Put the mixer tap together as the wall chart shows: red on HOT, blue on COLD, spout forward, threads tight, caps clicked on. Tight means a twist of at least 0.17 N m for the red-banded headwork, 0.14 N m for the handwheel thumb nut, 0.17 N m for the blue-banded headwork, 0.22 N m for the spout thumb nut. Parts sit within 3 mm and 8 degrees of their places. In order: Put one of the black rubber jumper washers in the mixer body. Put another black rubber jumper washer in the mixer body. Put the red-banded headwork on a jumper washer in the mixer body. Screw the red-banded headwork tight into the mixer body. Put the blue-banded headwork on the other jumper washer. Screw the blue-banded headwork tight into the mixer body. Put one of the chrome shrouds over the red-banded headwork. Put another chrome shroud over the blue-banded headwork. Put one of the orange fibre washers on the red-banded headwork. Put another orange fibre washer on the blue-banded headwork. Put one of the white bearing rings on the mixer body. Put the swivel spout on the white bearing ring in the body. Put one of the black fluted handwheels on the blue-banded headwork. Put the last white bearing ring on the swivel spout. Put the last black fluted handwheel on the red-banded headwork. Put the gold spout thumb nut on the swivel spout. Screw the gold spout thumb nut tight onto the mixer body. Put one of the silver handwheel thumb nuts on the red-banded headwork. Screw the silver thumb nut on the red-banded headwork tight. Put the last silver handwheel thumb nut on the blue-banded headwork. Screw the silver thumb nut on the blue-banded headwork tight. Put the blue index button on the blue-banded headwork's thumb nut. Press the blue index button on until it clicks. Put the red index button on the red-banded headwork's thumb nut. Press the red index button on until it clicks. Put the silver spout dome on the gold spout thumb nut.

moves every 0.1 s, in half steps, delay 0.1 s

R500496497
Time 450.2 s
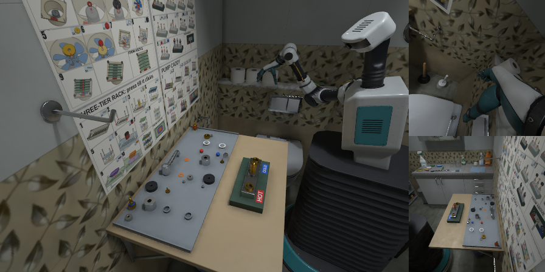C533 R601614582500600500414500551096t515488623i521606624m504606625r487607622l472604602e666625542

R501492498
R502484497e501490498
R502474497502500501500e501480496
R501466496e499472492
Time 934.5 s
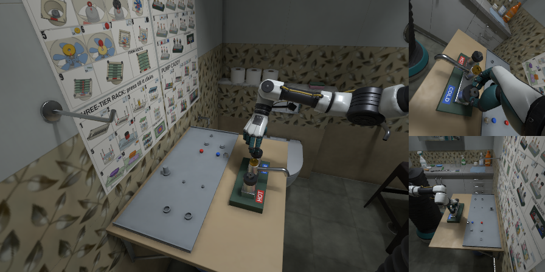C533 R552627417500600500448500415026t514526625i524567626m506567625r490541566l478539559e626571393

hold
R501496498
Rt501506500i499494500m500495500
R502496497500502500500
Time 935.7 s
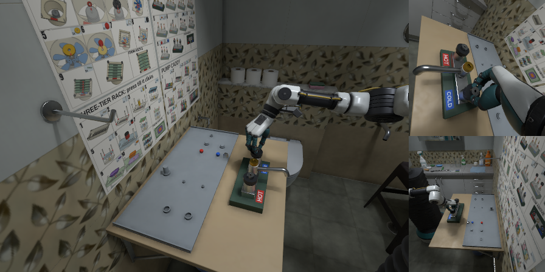C533 R552627418501600500412501453016t514531624i524562625m506562625r490540563l479539556e644573398

R501496496499578502500r500500497l500501498
R501496496500580503500
R501496496502582501500t505521493i498489496m499491496r500501497l500500498
R500496497501590498500t505520494m499492497l500501498
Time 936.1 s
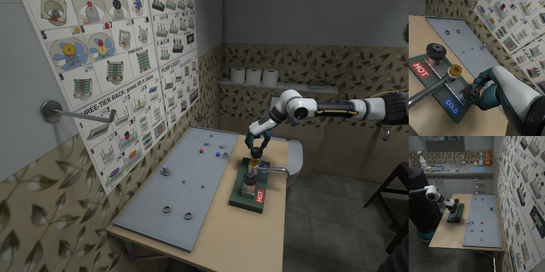C533 R552627417500600500400500509016t513530624i524561626m506562625r490540560l479540554e654577396

R500496497501596498500t506519494i498490497r500501498
R500496497501602498500t506518494r500501498l500501498
R498496499501608498500m500493497
R498496499501610498500t505517495r500501499
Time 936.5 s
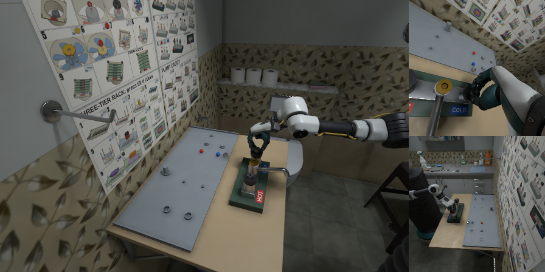C533 R553627417500600499429500571016t514531624i525561626m506561625r490542557l478541552e648589381

R498496499501612498500m500494498r500501499
R498496499501610498500t504517495i497491497m500495498
R498496499502610497500t504516495
R500496497501612496500i498492497
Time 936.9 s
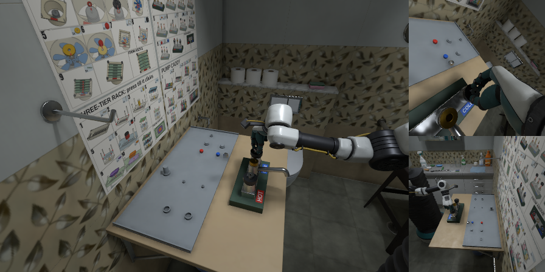C533 R552627417499600499502501600016t514530625i525561626m505561625r490543556l478541551e628593366

R500496497500608497500t505516495
R500496497500600497500t505517495
R500494497500592497500t506518494i498492497
R501494496501560498500t506519494i498491497m501493497
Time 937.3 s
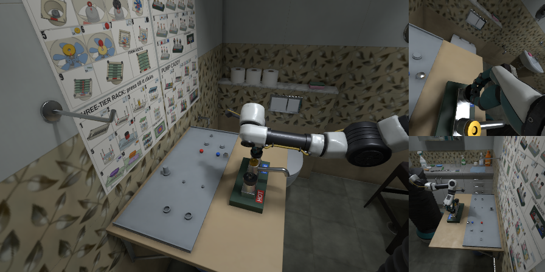C533 R552627417499600500571501570016t514530624i524560625m505561625r490543556l478541551e606582362

R502494497
Rt506521493i497489496m500491496
R501494498498500499500
R501494498t506520493
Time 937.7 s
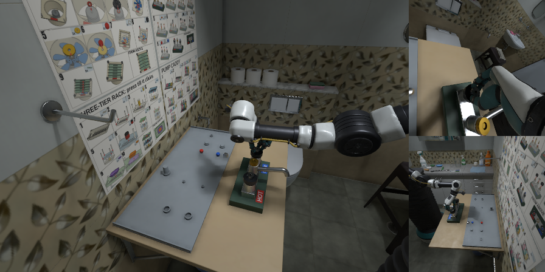C533 R552627417500600501587500549015t514531624i524561625m506562625r490543556l478541551e599575363

Rt506521493
Rt505517495i499491497m500493498
R502494497500498500500t502507498i500496499m500497499
R501494498500494500500t500499500i500501500m500501500
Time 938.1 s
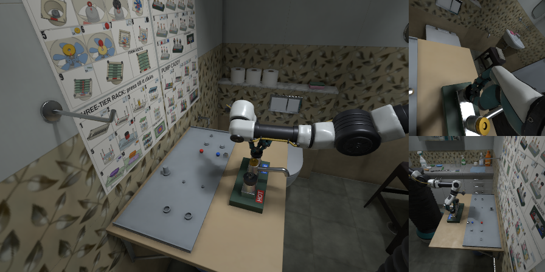C533 R552627417500600500587500549015t515531624i523561625m505562625r490543556l478541551e599575363

R501494498498486499500t500497500i499503500m500503500
R501494498498476499500t500496500i499505500m500505500
R502496497500452500500
R502496494500430500500m500501500
